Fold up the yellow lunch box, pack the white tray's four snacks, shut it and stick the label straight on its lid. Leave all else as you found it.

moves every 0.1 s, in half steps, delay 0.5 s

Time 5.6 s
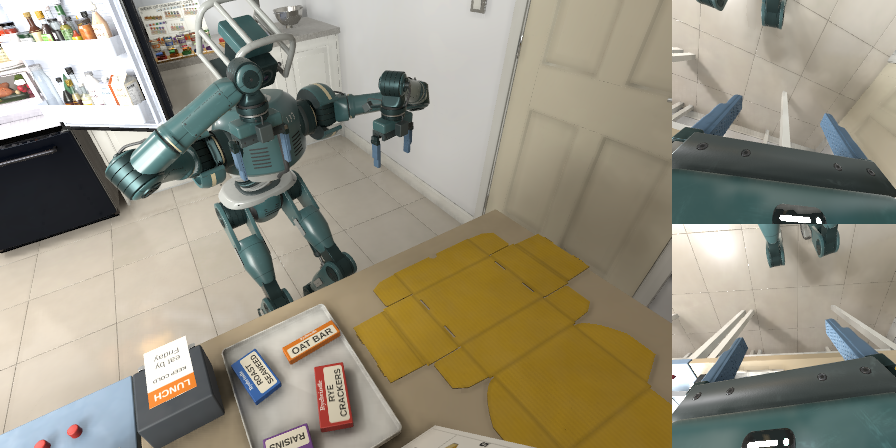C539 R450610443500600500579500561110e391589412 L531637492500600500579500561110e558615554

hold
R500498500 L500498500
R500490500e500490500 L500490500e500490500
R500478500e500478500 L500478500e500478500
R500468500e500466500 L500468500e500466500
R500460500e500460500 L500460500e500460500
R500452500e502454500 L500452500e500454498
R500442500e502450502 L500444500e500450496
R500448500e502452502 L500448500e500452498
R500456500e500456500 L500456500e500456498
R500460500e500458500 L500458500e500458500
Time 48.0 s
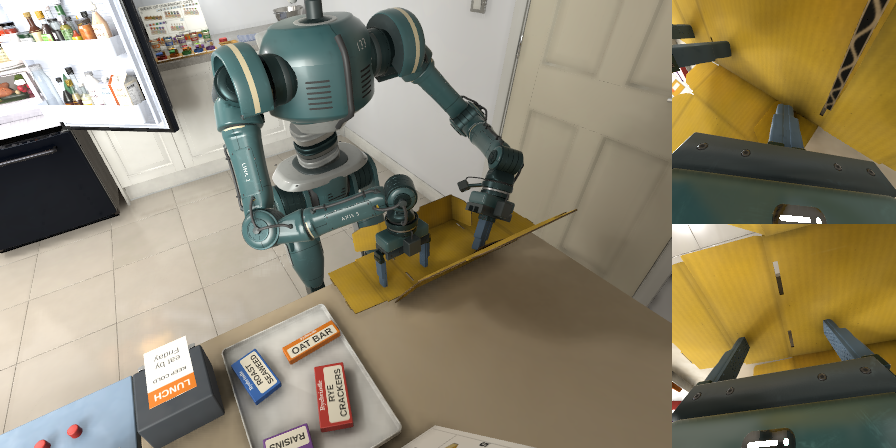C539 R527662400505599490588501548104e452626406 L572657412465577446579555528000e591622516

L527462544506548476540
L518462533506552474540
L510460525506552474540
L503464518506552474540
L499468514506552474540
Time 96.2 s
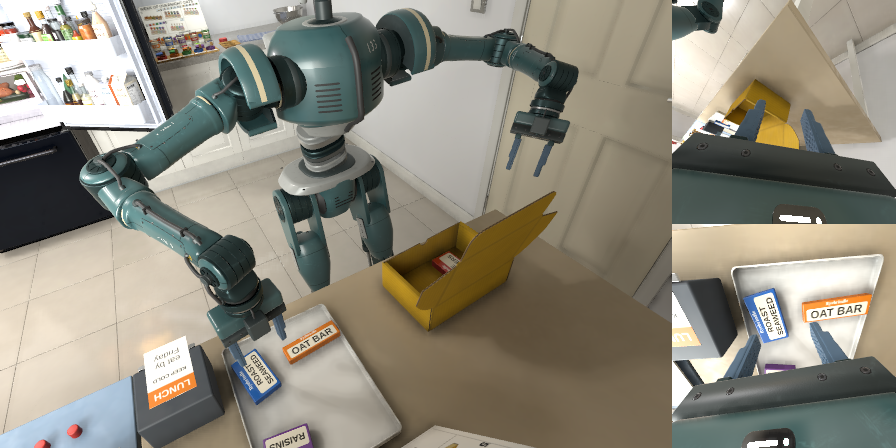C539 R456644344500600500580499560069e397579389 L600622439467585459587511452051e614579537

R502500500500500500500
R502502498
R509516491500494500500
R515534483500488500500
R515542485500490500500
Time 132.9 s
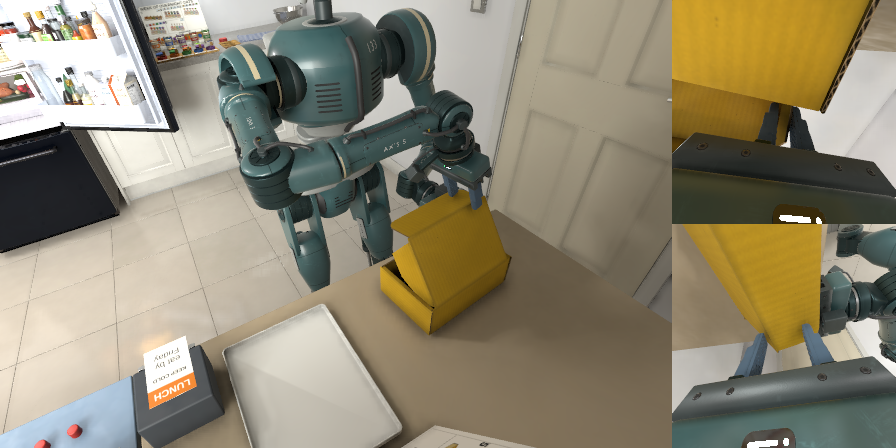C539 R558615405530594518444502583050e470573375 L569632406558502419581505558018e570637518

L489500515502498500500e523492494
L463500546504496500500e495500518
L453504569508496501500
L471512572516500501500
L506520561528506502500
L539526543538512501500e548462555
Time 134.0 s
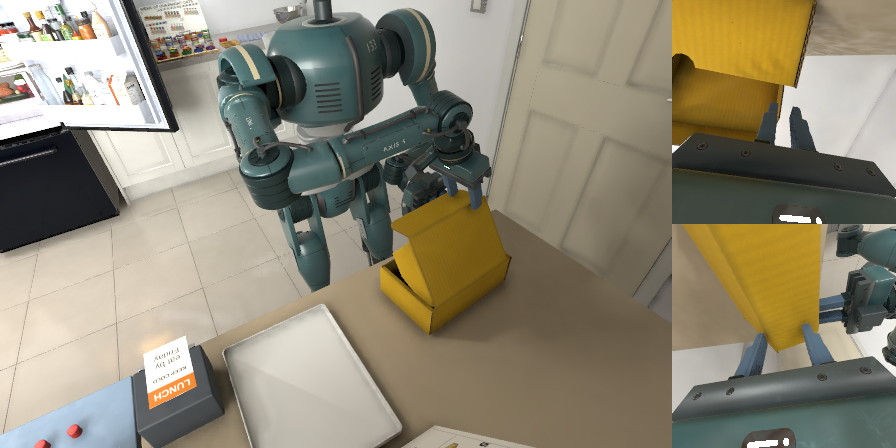C539 R558615405530594518444502583050e470574375 L562634419559509420581500559018e574634526

L562490440537540481500
L554494440533542486500
L542504441530546494500
L530510442528548502500
L518516445524548508500
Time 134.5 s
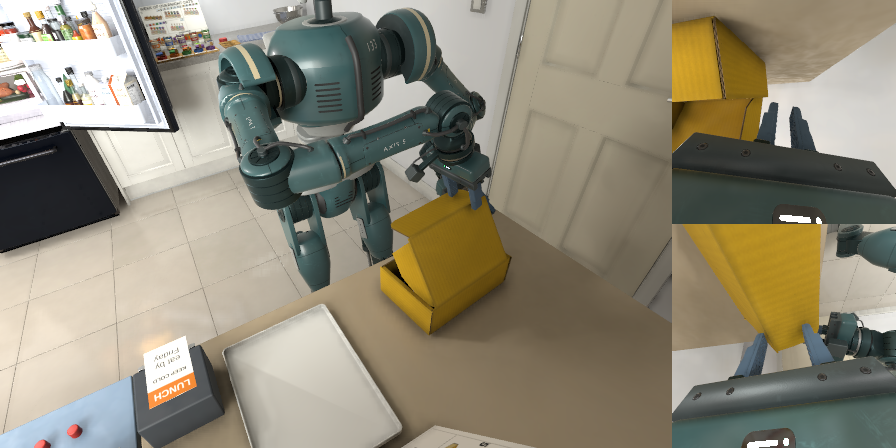C539 R558615405529594518444502583050e470573375 L580637419540539418591472531018e597617528

L512520449519546511500
L509520451519544511500
L509518453519544511500e503490430
L497520450519544513500e490510419
L486524447519544513500
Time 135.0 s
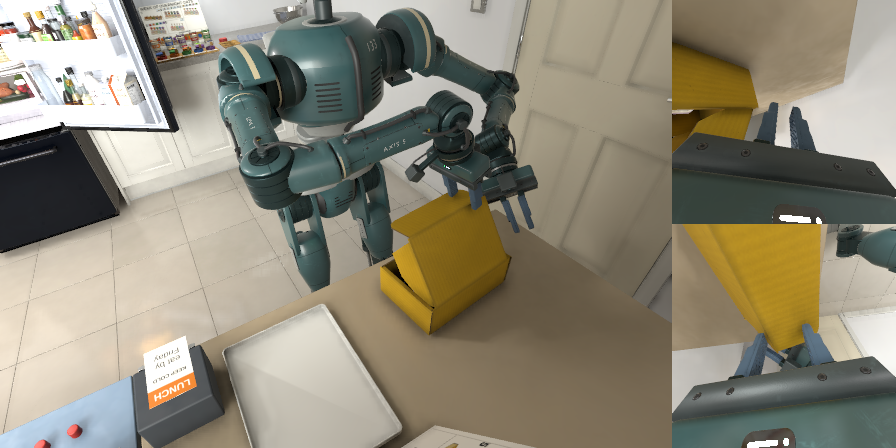C539 R558615405529594518444502583050e470573375 L592637403512560421590460483018e612600516

L468522446515538513500
L453522449513530511500
L446522464513522511500
L447520482511516511500
L456514505511514511500
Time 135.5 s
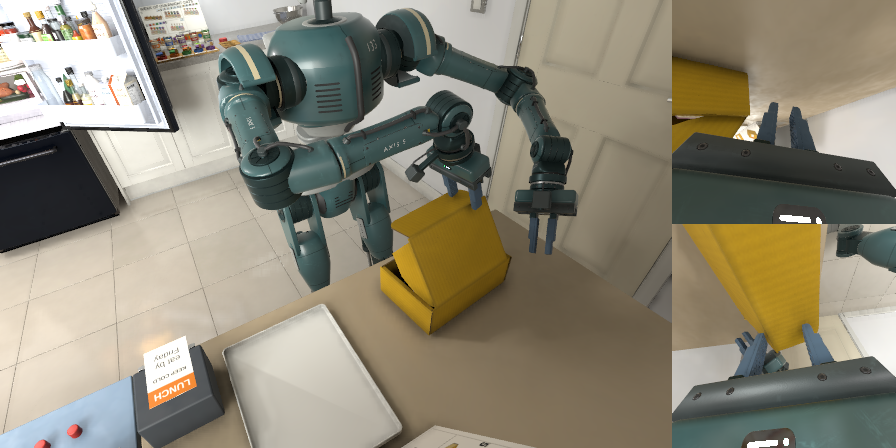C539 R558615405529594518444502583050e470573375 L595642389476572435578475443018e614594499

L464508522513514511500
R498510506492500495500 L478504523511512509500
R491522511483500491500 L491502511
R489532513479500487500
R491536509477498484500
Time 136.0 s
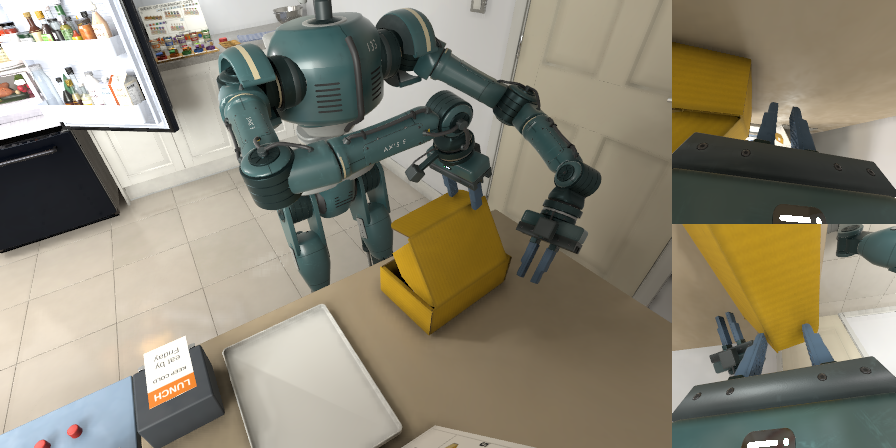C539 R558615405530594518444502583050e470573375 L584647378453575453562491422018e607598479

R498538502481498487500
R504540494485500491495
R509538485488500493500
R513536481490500493500e500510502
R511528481
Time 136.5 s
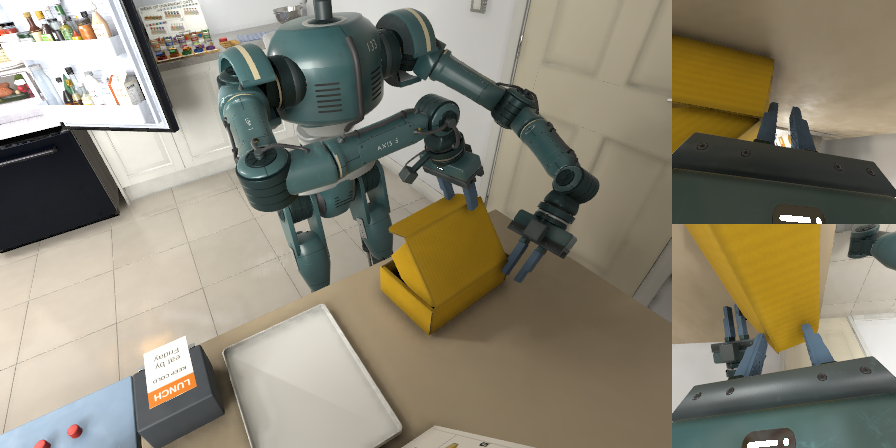C539 R556619407535593509445513582050e468574374 L578648382445575462556500417018e605599477

hold
L498502502500500502500
hold
R502504496
R500514498488500493500
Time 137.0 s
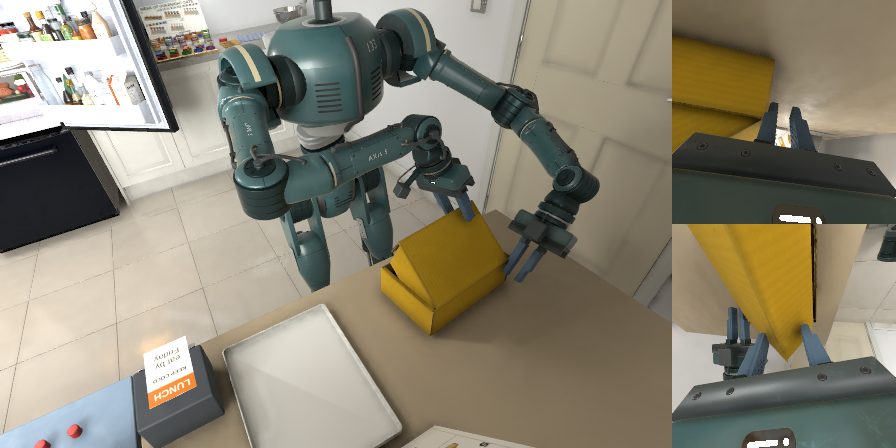C539 R557627406544590497446529579046e466578374 L579648382445575462556500417018e605599477

R496528500477500486500
R494534504471498482500
R494534504473498482500
R496530504483500487500
R496524504
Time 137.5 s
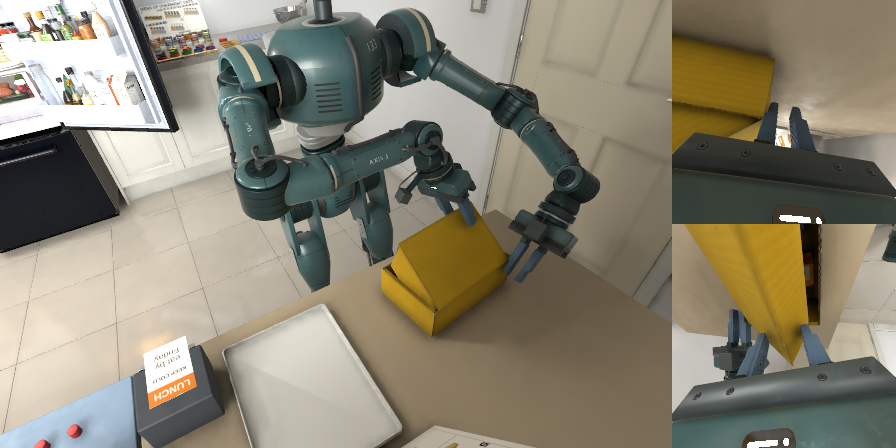C539 R558629405544590497446529579045e466578374 L579648381445574462556500417018e605599477

R496518504506500506500
R494514504519500515516
R494512506527500520500
R494512506531500522500
R493512512531500522500
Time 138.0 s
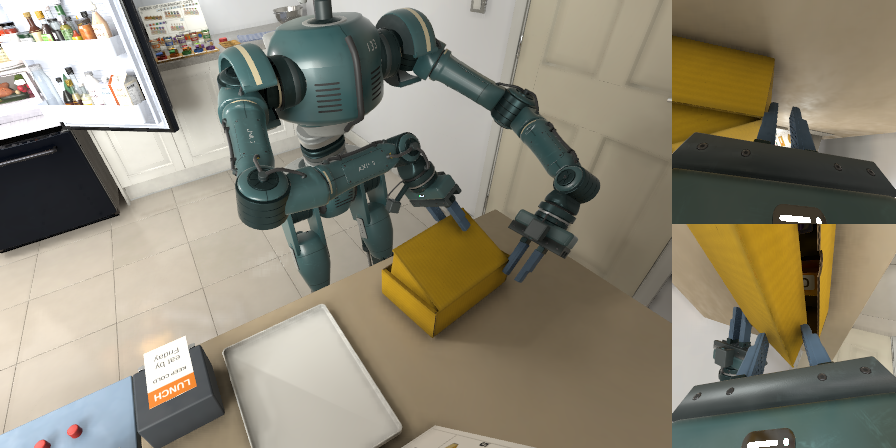C539 R556635407556581481451551570046e464584375 L579648382445574462556500417018e605599477

R493514512531500520500
R493518512529500518500
R495520510525500516500
R498520506517500513500
R500520504511500509500
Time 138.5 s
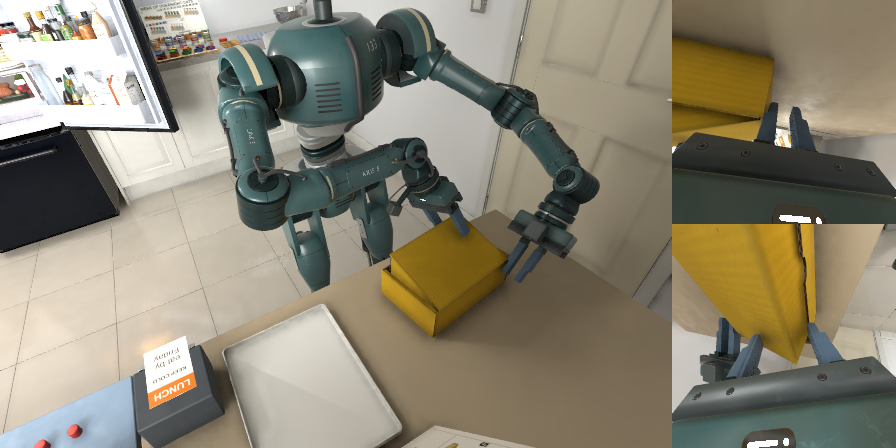C539 R555638409546589494445533577062e465584375 L578648382444574462556500417018e605599477

R500516502e504504502
Re502498500
hold
R500504500502500502500
hold
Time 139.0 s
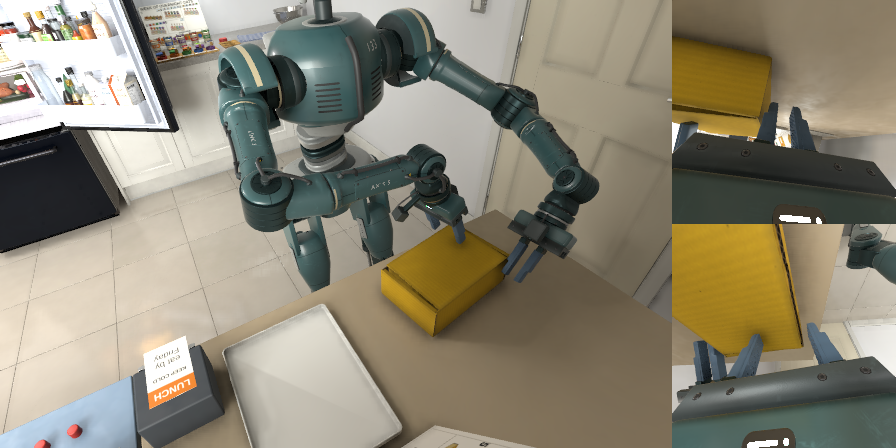C539 R553643411532594514443507582062e466586376 L578648382445574462556500417018e605599477

hold
R500474500 L508482495504500494500
R494450494498500500466 L513462491507498488500
R477458458480504493500 L506444496511498483500e515454487
R451486420463510487500 L493442512515498479500e519446489
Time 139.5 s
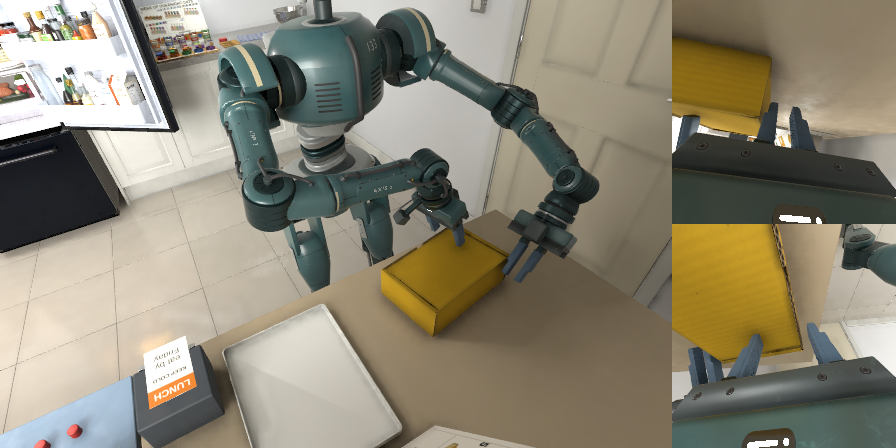C539 R553644411530594516442504582062e467586376 L578648382445574462556500417018e605599477

R439498400453514483500 L478442523520496473500
R437498395453514483500 L466448534522496469500
R437498397453512483500 L451456545524496466500
R437498397451512483500 L447466548524496468500
R437498399451514483500e421502507 L462480531515498479500
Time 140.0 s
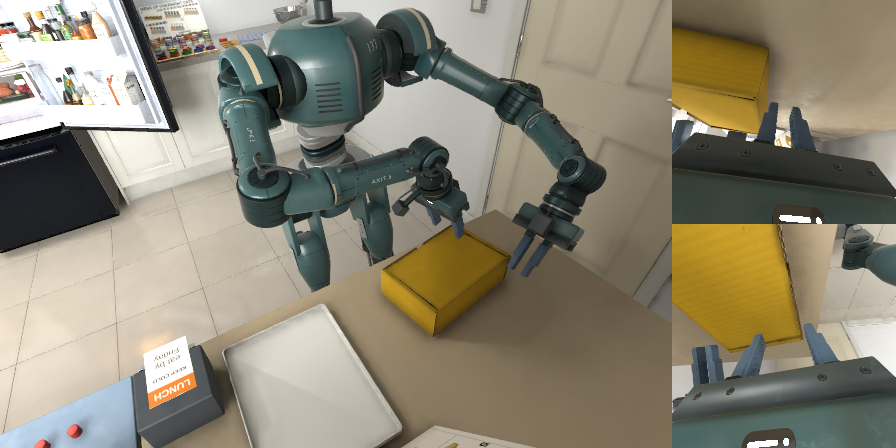C539 R551638408531594512443509582051e464582374 L580642381450580466557500418018e607594475

R437496401453514485500
R436494405455514485500 L500502502
R430496413457512485500 L500502500502500500500
R421498430463510487500
R411500450469508490500
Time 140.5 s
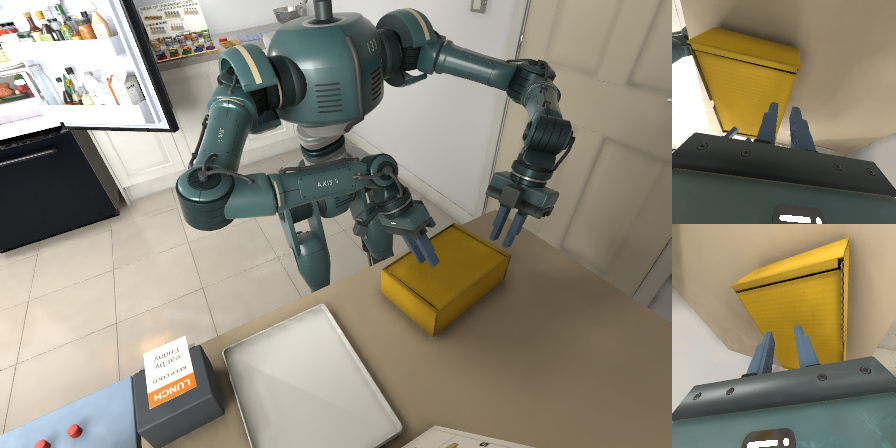C539 R537637384544586473456547576028e441580372 L572630389473594480559500420018e609581471

R404504471476506492500e413494538
R397506485482506493500e411484544
R392506495486504495500
R390508498488504497500
R390508498488504497500
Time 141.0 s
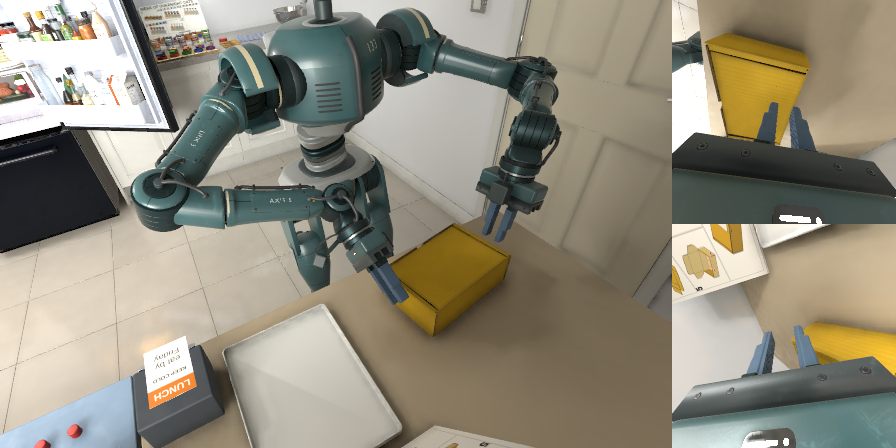C539 R519636360550560437473579555028e420582376 L569628392480597485560500420018e609579470

R390508500488502495500
R390508498488502495500
R390508498488504495500
R390508498488504497500
R390508500488502497500
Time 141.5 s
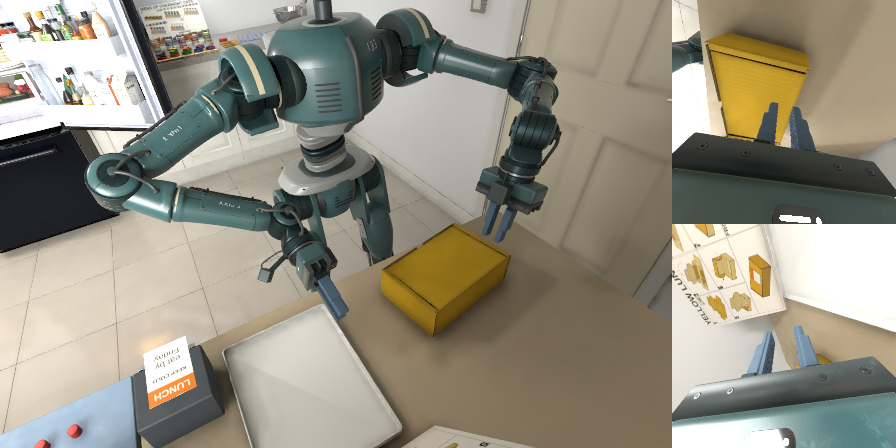C539 R490637354549544425481590540028e396578389 L568628392480597485560500420018e609579470

R390508500488502495500
R390508500488504495500
R390508498488504495500e484478531
R390508498488504495500e488486525
R390506500488504495500
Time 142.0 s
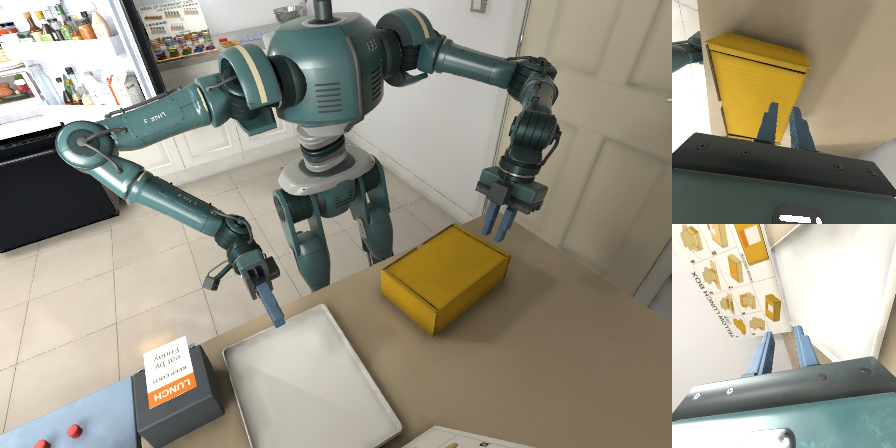C539 R463639354549535420485594532028e381568405 L568628392480597485560500420018e609579470

R390506500488504497500
R392508500488504497500
R398508499488502495500
R436504500
hold
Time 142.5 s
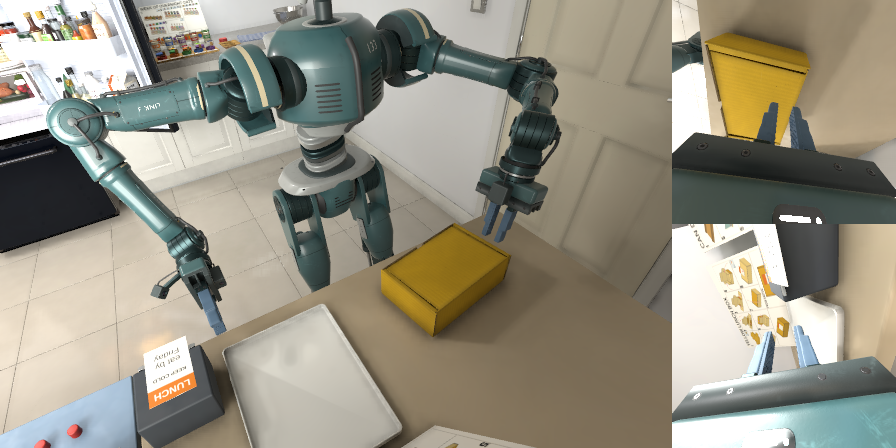C539 R431641354547524415490597521028e375561415 L568629392480597485560500420018e609580470

hold
R500500500
R500500496500502500490
R507502484
R516504471
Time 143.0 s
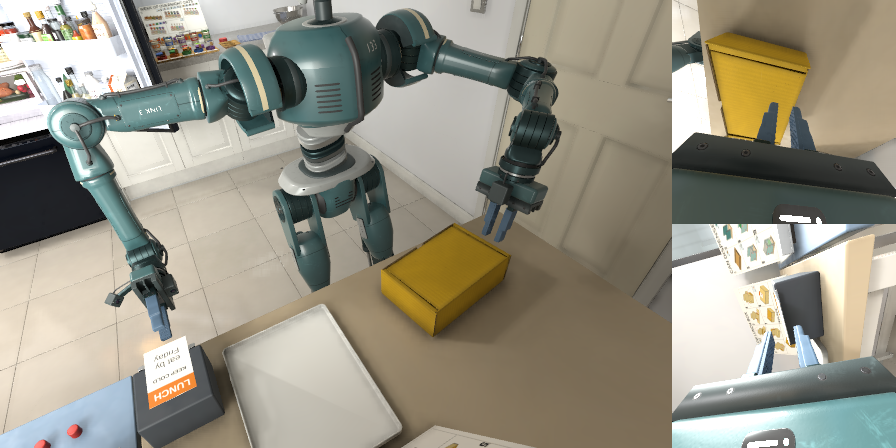C539 R406643354547514413494599513028e376561414 L568628392480597485560500420018e609580470

R518506465
R518506467
R514504471
R512502477
R507500486
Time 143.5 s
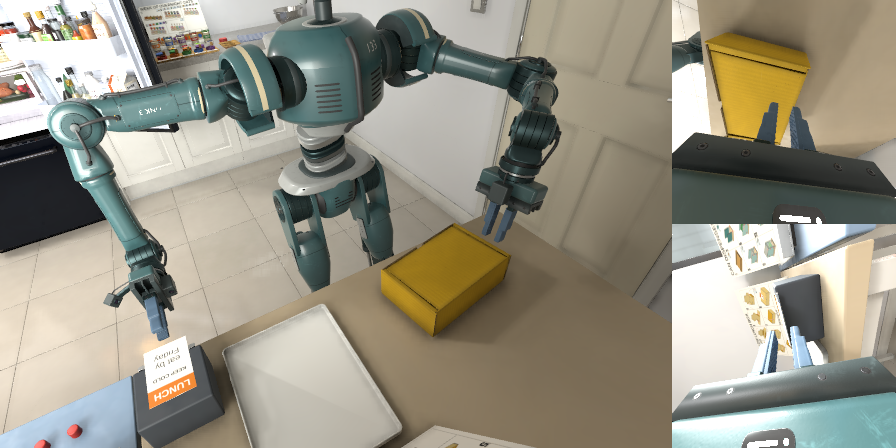C539 R406643353546514412494599513018e376561414 L568628392480597485560500420018e609580470

hold
R500500500
R500500500500500500482
hold
hold
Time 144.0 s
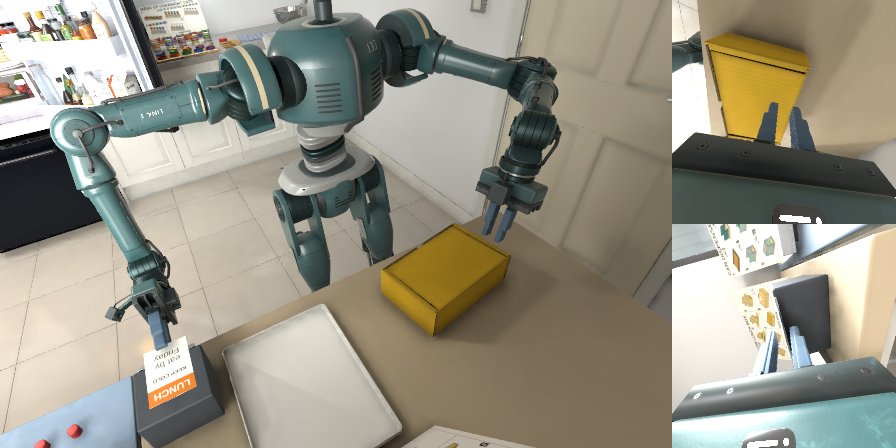C539 R410644345546514412494599512018e377564411 L568628392480597485560500420018e609580470

hold
hold
hold
R498488504
R497470510
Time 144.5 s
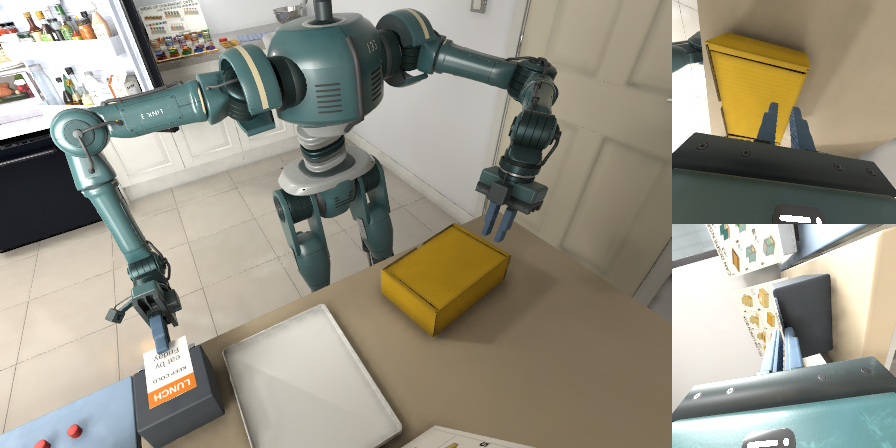C539 R411644344546514412494599512002e377564411 L568628392480597485560500420018e609580470

R499456516
R507452521
R524460524500498502500
R544468527
R566480531500496500500
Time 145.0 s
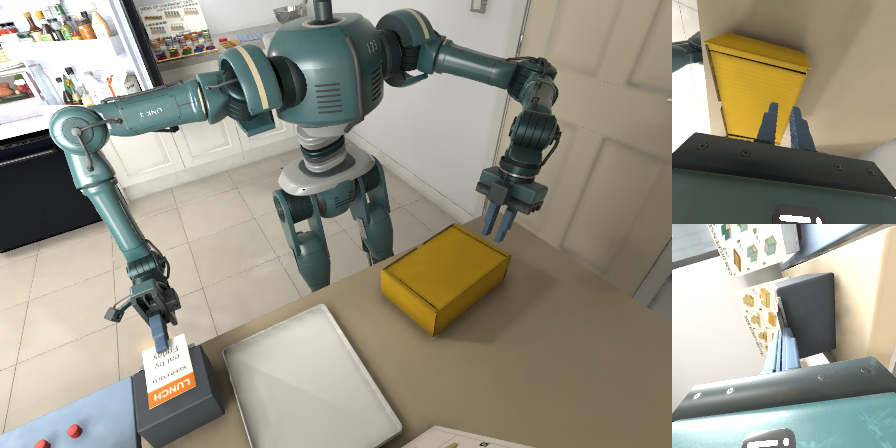C539 R411642344546514412495599513000e377563412 L568629392480597485560500420018e609580470

R582488534
R592496534500496500500
R598498535
R598498535500496500500
R598498537500496500500
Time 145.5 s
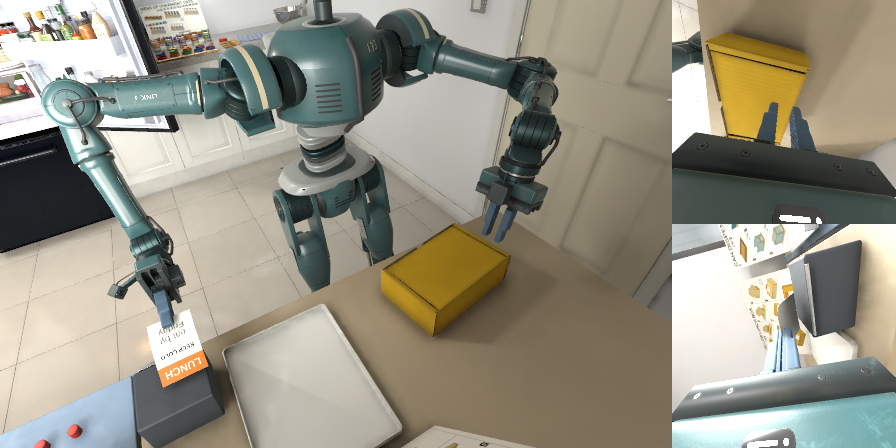C539 R417631351546514413493599513000e374555420 L568628392480597485560500420018e609580470

R598498535500496500500
R598498535500496500500
R596498535500496500500
R596498537500496500500
R598498535500496500500e550564439
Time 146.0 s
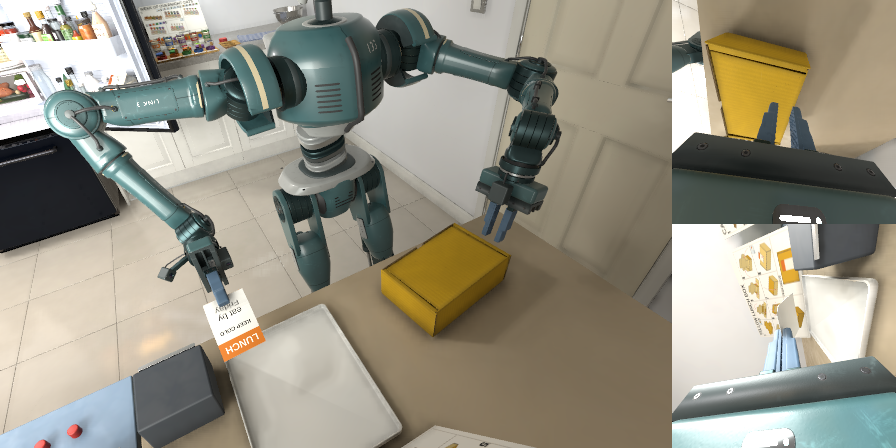C539 R441630360549514414493599512000e375558416 L568628392480597485560500420018e609580469

R598500535500496498500e563568436
R598500533498496498500e573570437
R598502533500496500500e580572445
R598500533500496500500e588570452
R598500533500496500500e593568460
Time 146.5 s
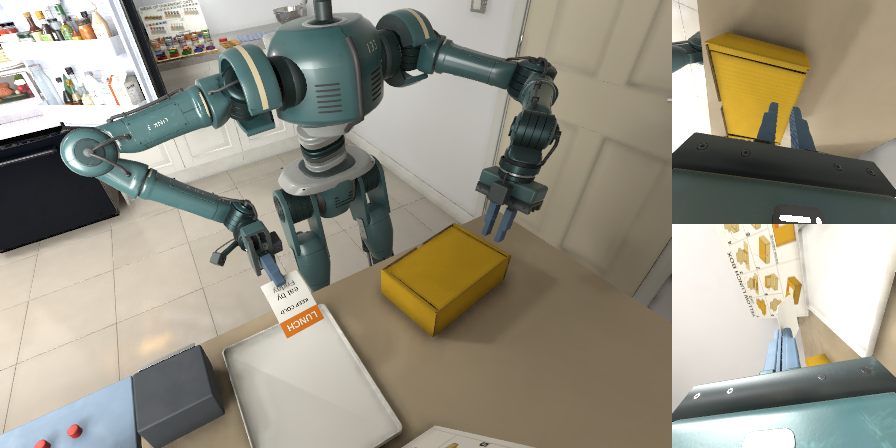C539 R467630369551515416492599512000e382571404 L568628392480597485560500420018e609580469

R598500533500496500500e598564469
R598500533500496500500e602560477
R598500533500496500500e603554487
R598500533500496500500e603548495
R598500533502496500500e600542501
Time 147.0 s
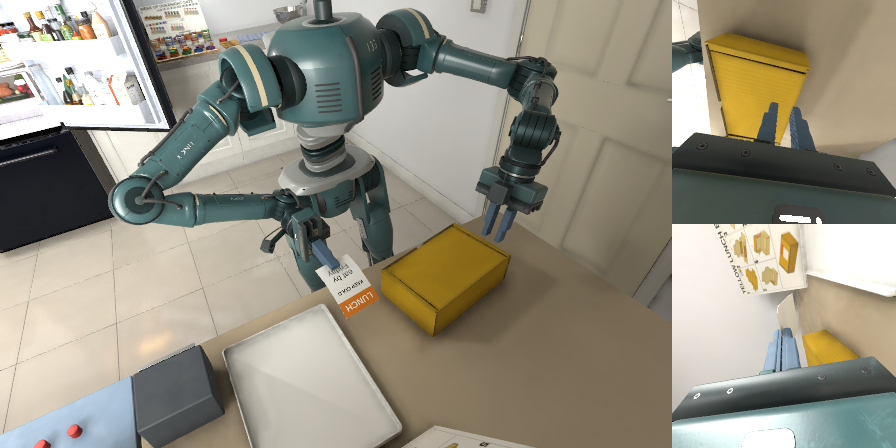C539 R492630378554514417493599512000e402590389 L568628392480597485560500420018e609579470

R598502533502496500500e600538507
R598500533500496500500e597532513
R590500532500496500500e589524516
R557500520
R520500507
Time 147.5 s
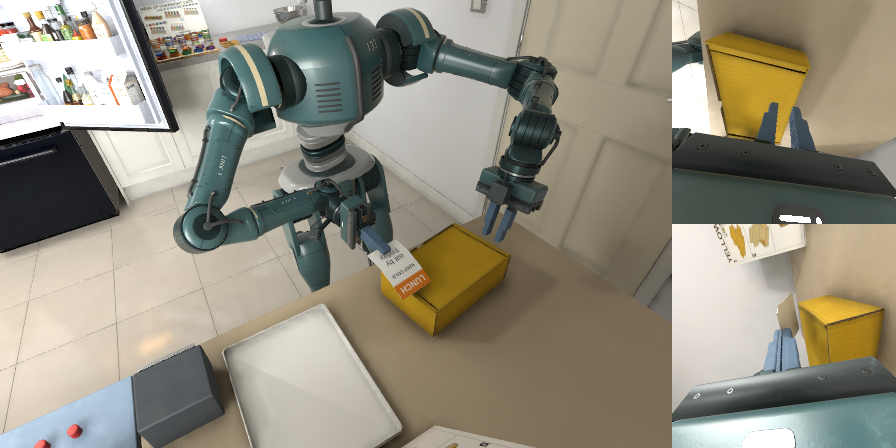C539 R518630387557514419492599511000e428605384 L568628392480597485560500420018e609579470

hold
R498500500
R500502500
R500512500
R498522500 L494502498
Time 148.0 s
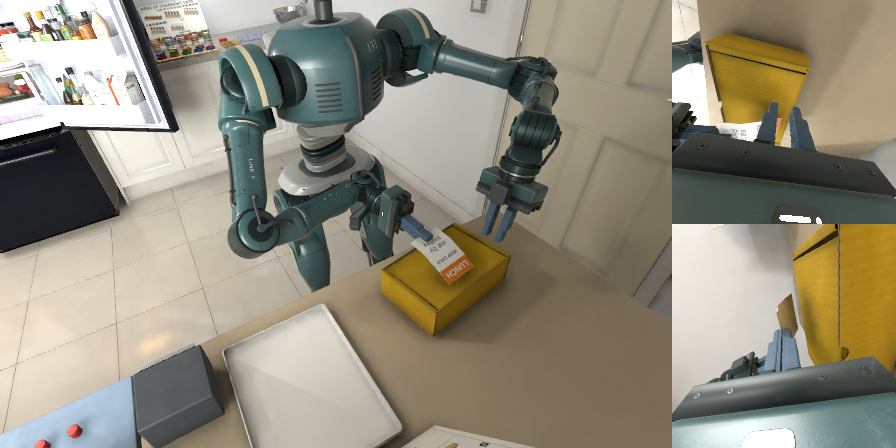C539 R539630393559514420492599511000e451613387 L569628392480597485560500420018e609579470

R498526502 L463510481502500496500
R498528504500498500500 L432518465507500490500
R496528504 L421524456509500489500
R496526504 L427526461507500490500
R498516504 L444530470505500492500
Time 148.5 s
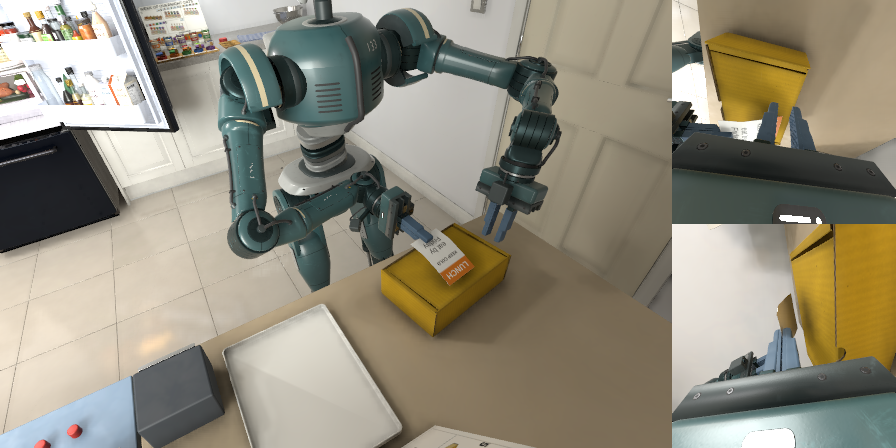C539 R539632393559514421492599511000e451613387 L568628392480597485560500420018e609579470

L459532479504498494500
L477538488502498496500e475508480
R500500500 L490538495500500498500
L500524498
hold
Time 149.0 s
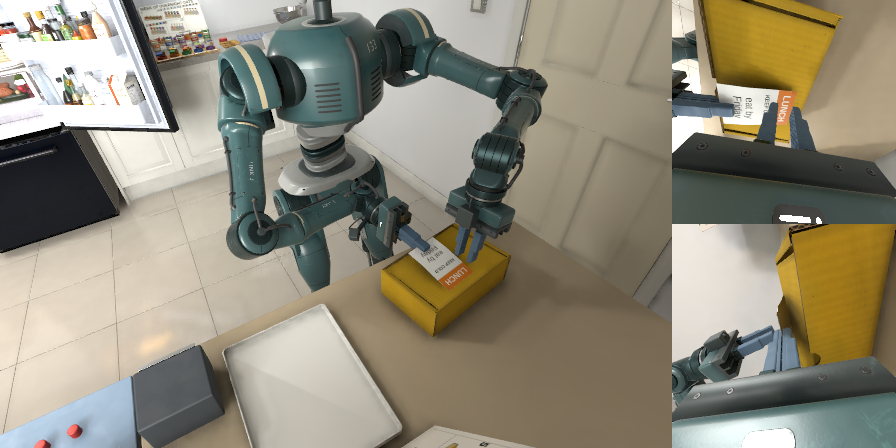C539 R538639394560514421492599511000e450615389 L552634383486599490560500420018e598581455

hold
hold
L500504500
L500508500
L500512500
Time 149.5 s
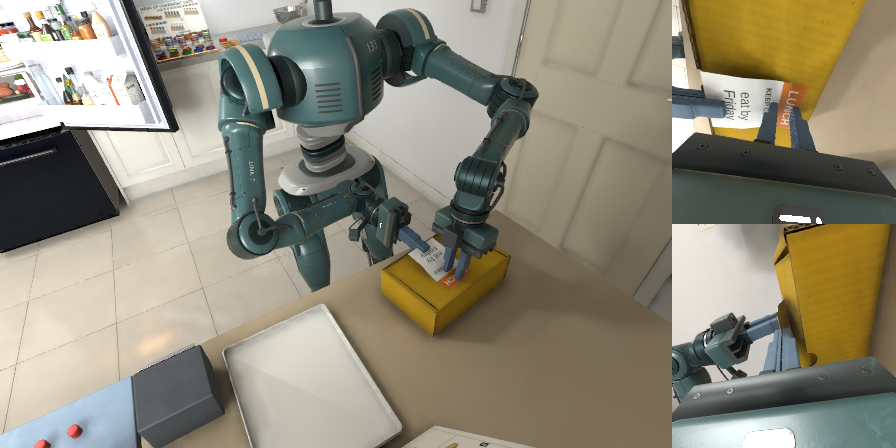C539 R538639395560514421491599511000e450616389 L548642381489599492560500420018e591583450

L500514500
L500516500
hold
hold
hold
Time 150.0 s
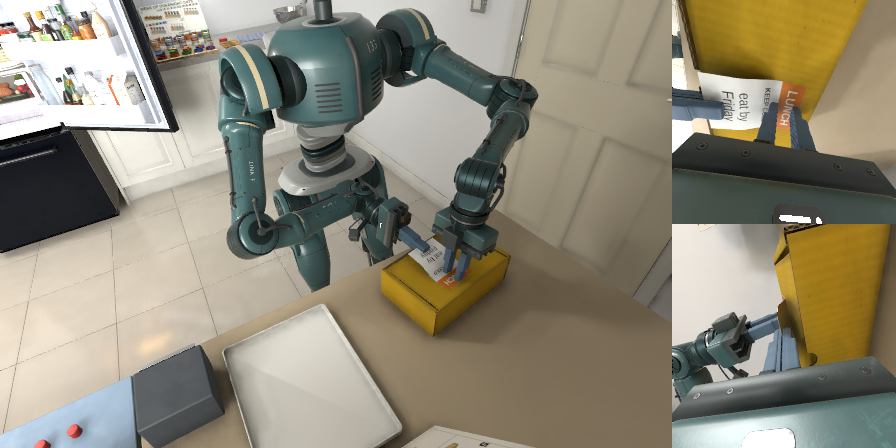C539 R538639395560514421491599511000e450616389 L548642381489599492560500420018e591584450

R500496500500500500513
R500492500
hold
hold
hold
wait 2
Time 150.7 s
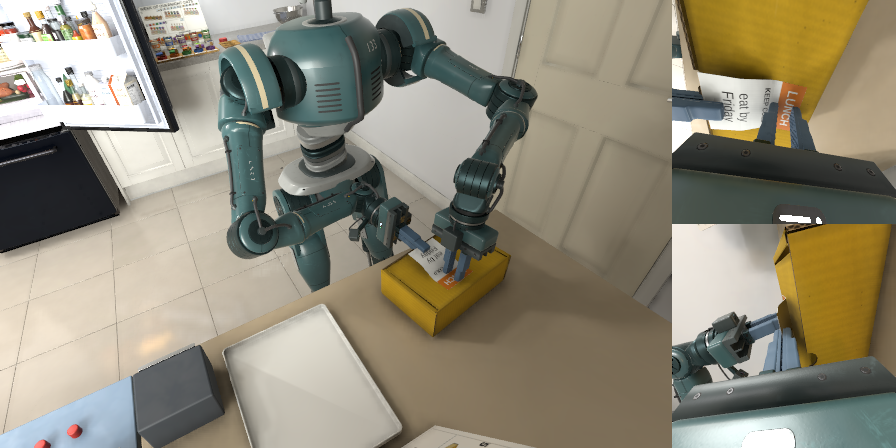C539 R538639395560514421491599511004e450616389 L548643381489599491560500420018e591584450

R498500500
R483496511500496500500
R467494520500492500500e473490490
R453490513500482500500
R448488496500470500500
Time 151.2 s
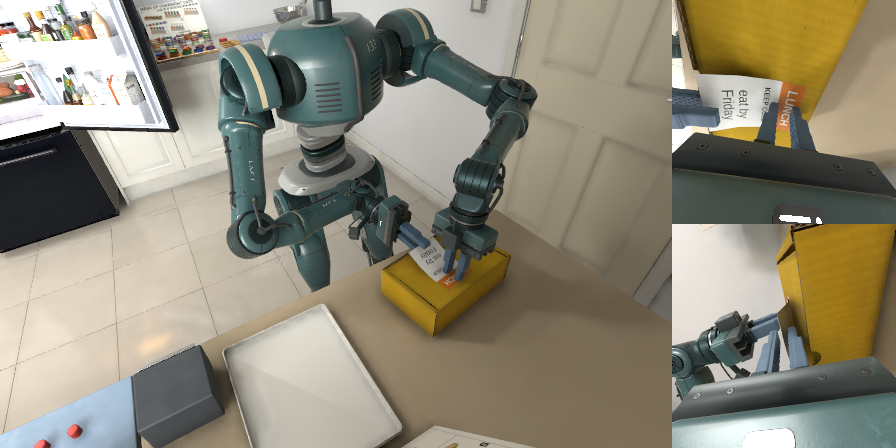C539 R538638395560514421491599511013e450616389 L548643381489599491560499420018e591584450

R439484478500458498500
R438484468500456498500
R459490477500470500500
R487498491
hold
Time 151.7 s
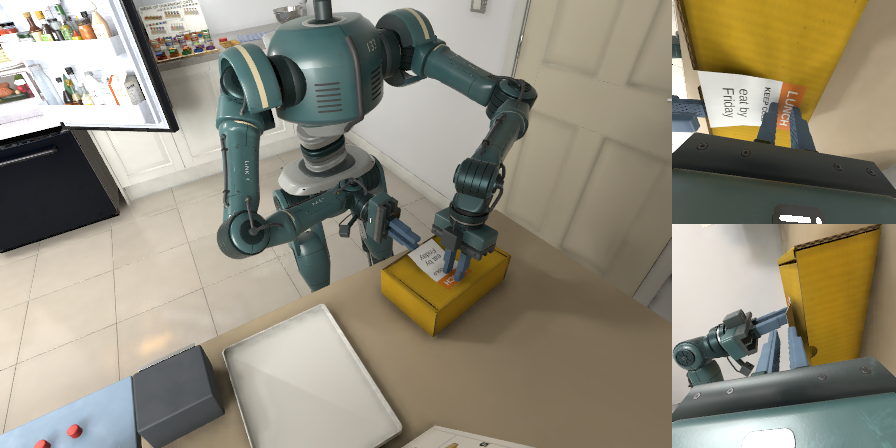C539 R533637398563514424491599511013e444613387 L548643381489599491560499420018e591584450

hold
R500500498
hold
L500496500
L500484504
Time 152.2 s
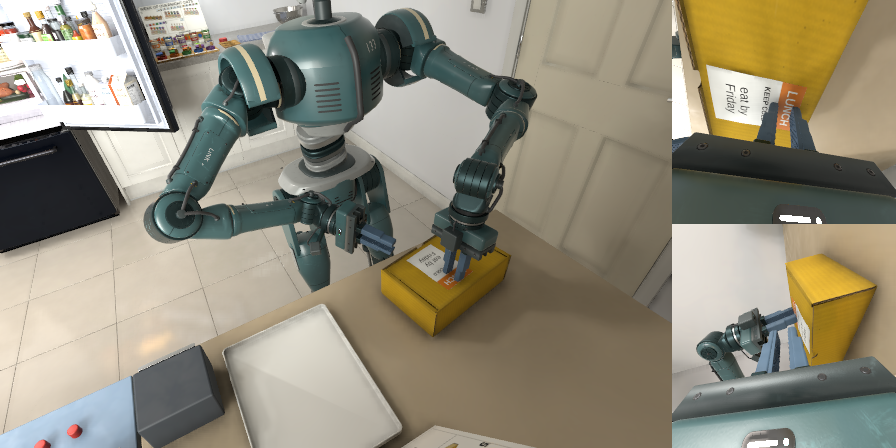C539 R520633393583514446489599507013e420596381 L548643381490599491560499420018e591584450

L489478515
L473484536
R500500500 L465494546
L467504544
L473514536502500500500
L478520527
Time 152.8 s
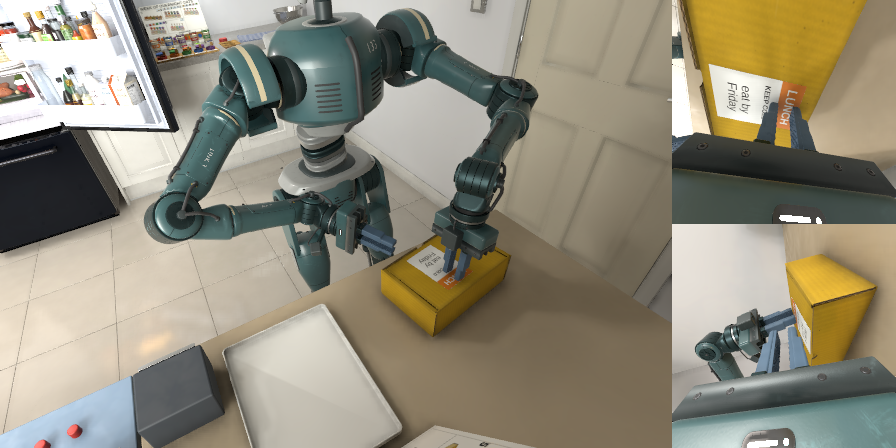C539 R520633393583514446489599508013e420596381 L548641381489599492560500420018e592583450

L487520517
L493512508
hold
hold
hold
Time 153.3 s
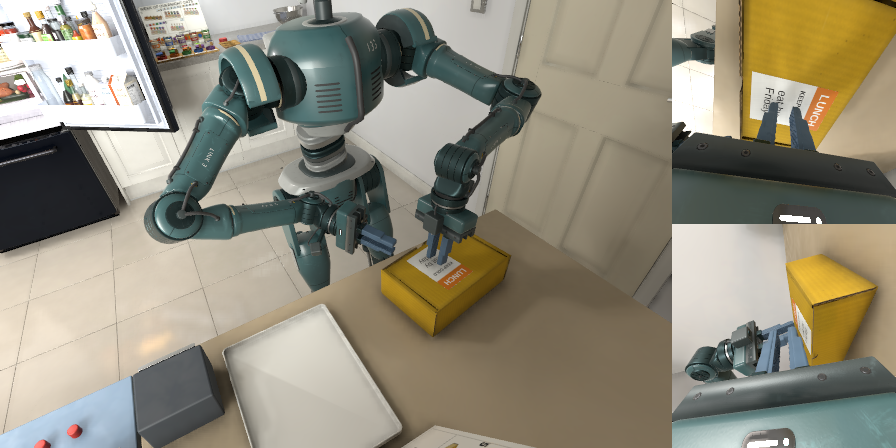C539 R520633393583514446489599507013e420596381 L540640391489599492560500420018e594584453

L500504500
L500510500
L500514500
hold
L500516500
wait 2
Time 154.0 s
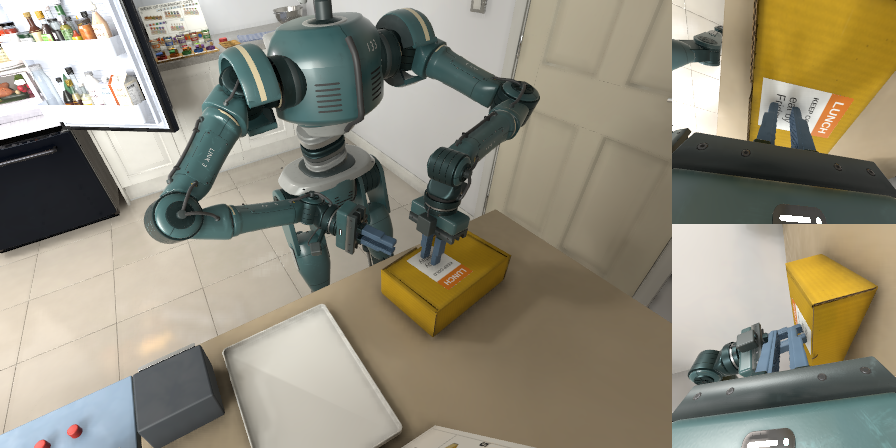C539 R520633393583514446489599507013e420596381 L539643393489599492560500420018e594586454

R481482479500478500527 L500488500502500502540
R461462461500458500500 L504462502502500502540
R451456456500454500500 L519452513498500504537
R456460467500458500500 L538462531496500506500
R462466469500462500500 L552472534495500508500
R466474472500468502500 L546478529496500506500
R470478476500474502500 L536480525498500506500
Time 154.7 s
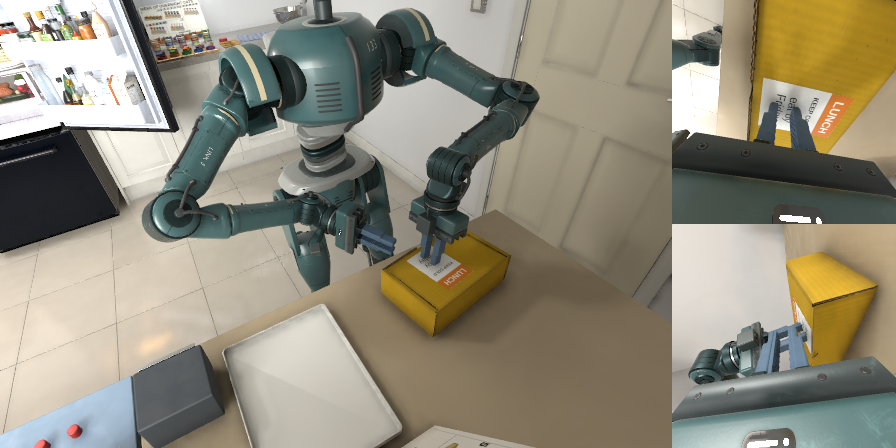C539 R519632392586513451488599507017e416592381 L539643393489599492560500420023e594586454

R471478478500476500500 L532482524498500504500
R477482482502478500500 L540478527498500506500
R487492491 L554472538495500508500
L567466545493500510500
R502500502500498500500 L571464549493500510500e542480591
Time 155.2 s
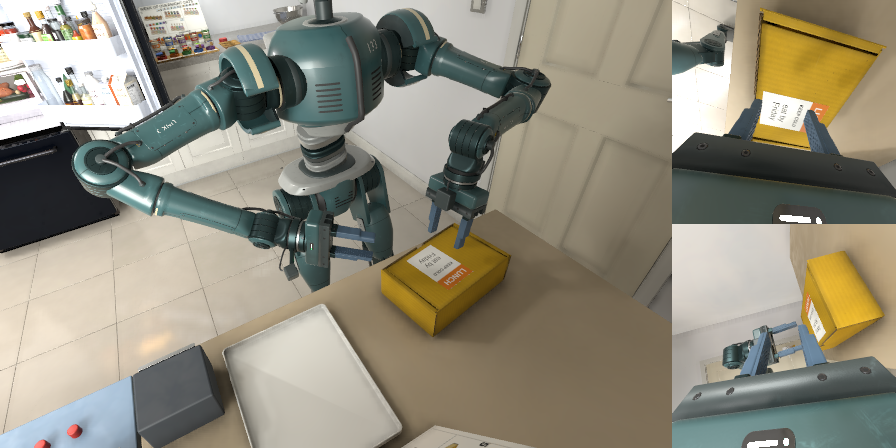C539 R508622383598513484487599502040e392573392 L548633399485598489560500420060e604583463

L571462549493500510500e534476589
Re500494496 L571460547493500510500
L559468540495500508500
R500498500 L532482524
hold
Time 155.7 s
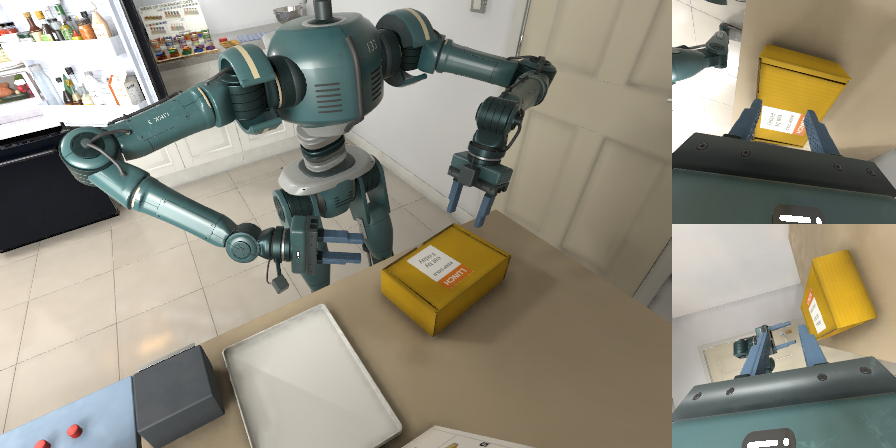C539 R503619379599514498486599501040e389569395 L560626408479597485560500420060e613581479

hold
hold
hold
hold
L502502500
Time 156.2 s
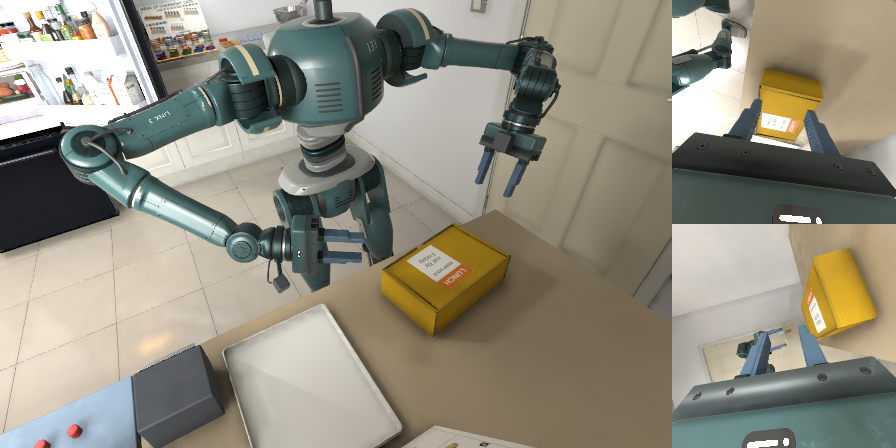C539 R504619379599514499486599500040e389569394 L576618419473594480560500420060e619576499

hold
L502502500
hold
hold
hold
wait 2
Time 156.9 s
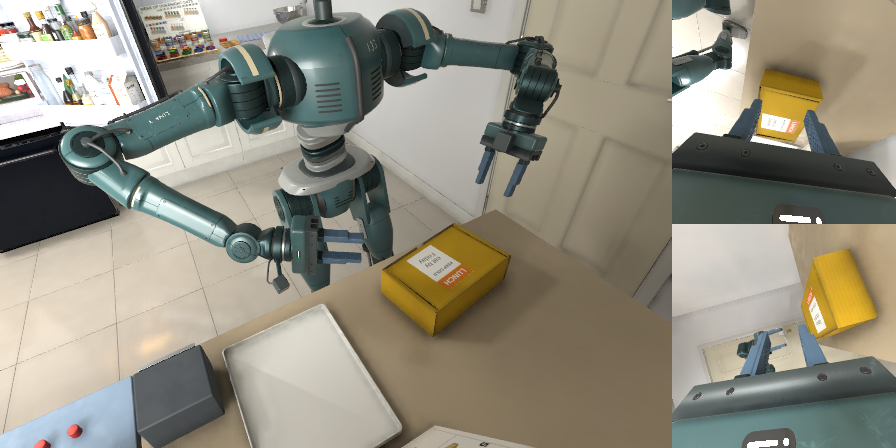C539 R504619379599514499486599501040e389569394 L576618419473594480560501420060e619576499

hold
hold
hold
hold
hold
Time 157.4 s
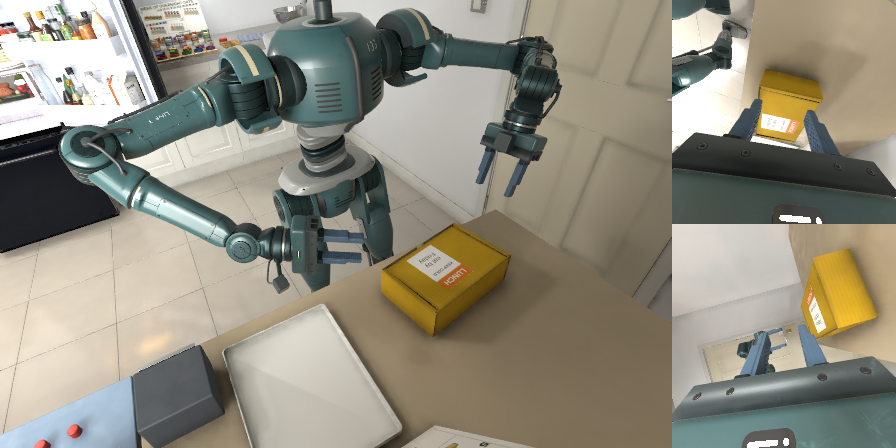C539 R504619379599514499486599501040e389569394 L576618419473594480560501420060e619576499

hold
hold
hold
hold
hold
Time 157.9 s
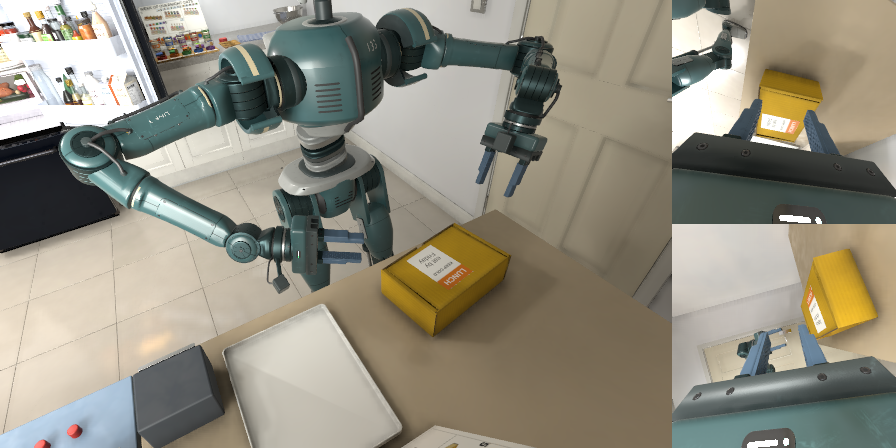C539 R504619379599514499486599501040e389569394 L576618419473594480560501420060e619576499

done
